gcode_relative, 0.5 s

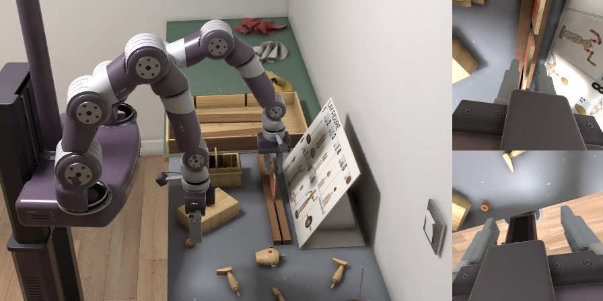R 325 -130 1005, 0 0 -100, 0 -100 0, 94. L 522 250 915, 1 0 -100, 99 11 1, 26. Base. Camera 481 -1432 2114, -5 83 -56, 100 5 -2

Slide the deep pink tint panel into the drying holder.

T2 G91 G1 X0.5 Y0.0 Z-17.7
